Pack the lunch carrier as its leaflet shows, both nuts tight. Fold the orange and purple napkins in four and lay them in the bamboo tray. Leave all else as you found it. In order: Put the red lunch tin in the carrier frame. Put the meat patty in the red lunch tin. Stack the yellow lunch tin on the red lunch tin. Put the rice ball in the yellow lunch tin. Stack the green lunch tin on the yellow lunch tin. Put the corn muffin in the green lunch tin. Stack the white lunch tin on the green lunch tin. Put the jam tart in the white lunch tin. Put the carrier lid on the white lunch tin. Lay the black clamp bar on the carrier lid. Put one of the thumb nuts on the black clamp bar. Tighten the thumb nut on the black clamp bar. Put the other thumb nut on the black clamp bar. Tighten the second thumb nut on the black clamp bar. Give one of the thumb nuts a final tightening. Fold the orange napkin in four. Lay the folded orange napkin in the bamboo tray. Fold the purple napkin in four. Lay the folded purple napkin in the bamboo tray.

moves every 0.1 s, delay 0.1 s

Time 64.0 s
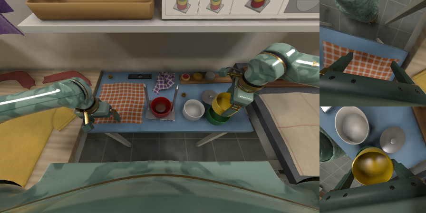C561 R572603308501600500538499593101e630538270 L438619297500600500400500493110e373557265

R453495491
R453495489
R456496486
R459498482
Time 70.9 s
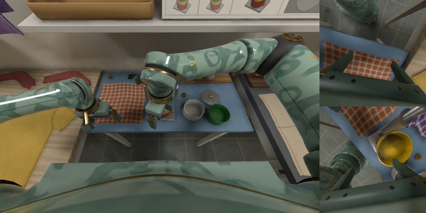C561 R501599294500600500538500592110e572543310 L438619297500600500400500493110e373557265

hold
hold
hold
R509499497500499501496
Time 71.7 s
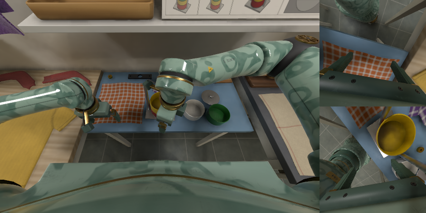C561 R511598290499600500538500593102e579544309 L438619297500600500400500493110e373557265

R542503508
R542503515500500499496
R541503521
R541503524500500499496
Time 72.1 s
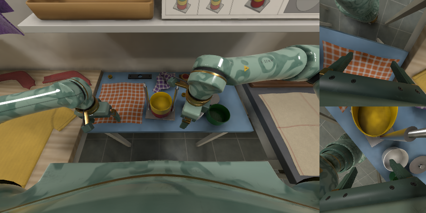C561 R527600294499600500538501593094e600542301 L438619297500600500400500493110e373557265

R540504525
R537508528501497500496
R534510532502493500500
R532512534503491499496
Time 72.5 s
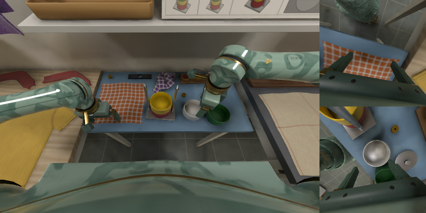C561 R547603308499600500534500594086e615540289 L438619297500600500400500493110e373557265

R531513535503490499500
R530513535503489499496
R529513535503489499500
R526510536503491499496
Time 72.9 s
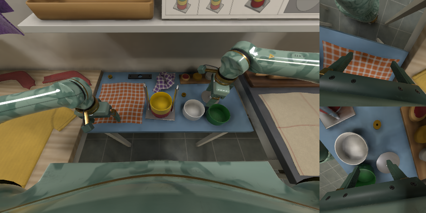C561 R560609323500600504519497598078e620540284 L438619297500600500400500493110e373557265

R522507537503493499500
R519506538503493500496
R518505538502493500500
R517504538502494499500
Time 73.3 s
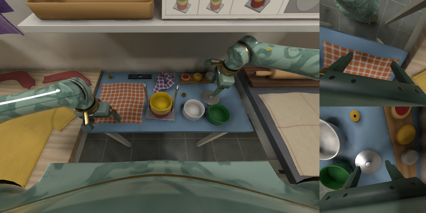C561 R570613340499600507507493599070e620540285 L438619297500600500400500493110e373557265

R516504537503494499500
R512503534503495499500
R507502530502497500500
R502502526501499500497
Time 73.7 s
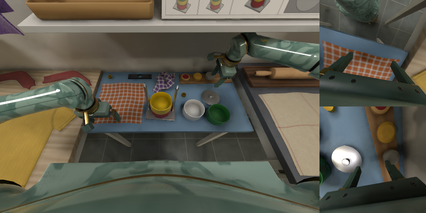C561 R577614356500600510499490600070e615541290 L438619297500600500400500493110e373557265

R499502523
R498501521
R499501519
R499501516
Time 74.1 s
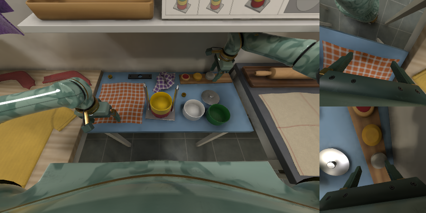C561 R577615366499600510499490600067e607543296 L438619297500600500400500493110e373557265

R499500511
R499499505
R500499501
hold
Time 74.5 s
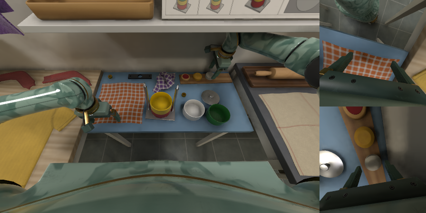C561 R577616370500600510499490600067e603544299 L438619297500600500400500493110e373557265

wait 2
R500502500
R501504500
R501506500
R501507501
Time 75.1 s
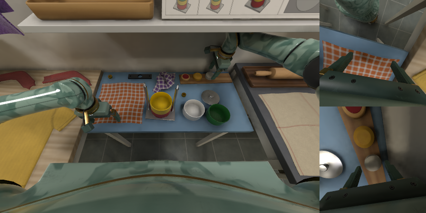C561 R577617370500599510499490599067e602544299 L438619297500600500400500493110e373557265

R501507501
R500507500
R500508500
R500508500
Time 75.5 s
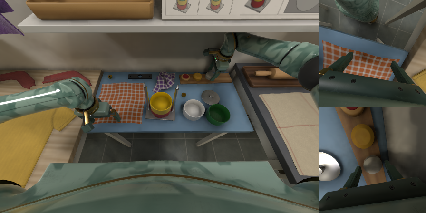C561 R578621371500599510499490599067e601546299 L438619297500600500400500493110e373557265

R500506501
R500504500
hold
hold
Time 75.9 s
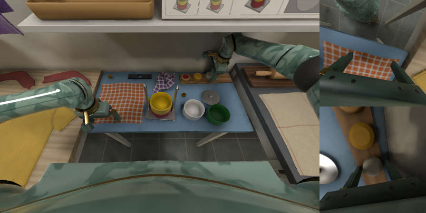C561 R578623371500599510499490599067e600548299 L438619297500600500400500493110e373557265

R500500500
hold
hold
R500499499501500500497
hold
